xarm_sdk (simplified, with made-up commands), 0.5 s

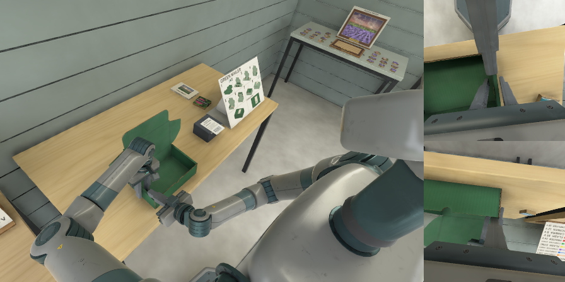R 532 62 94, 90 18 -40, -19 98 1, 0. L 585 75 43, -2 8 -100, -20 98 9, 30. Base. Camera 109 257 910, 45 -52 -73, -63 -76 14
right.set_servo_cartesian([531.6, 61.9, 94.5, 178.3, 66.4, -170.7])
right.set_gripper_position(0)
left.set_servo_cartesian([584.6, 75.5, 42.7, 175.1, -0.3, -168.6])
left.set_gripper_position(198)
base.move(0.0, 0.0, 0.0)

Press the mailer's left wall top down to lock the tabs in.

right.set_servo_cartesian([530.1, 59.0, 117.0, 179.8, 62.4, -169.4])
right.set_gripper_position(1)
left.set_servo_cartesian([586.7, 77.1, 41.4, 175.1, -0.4, -168.6])
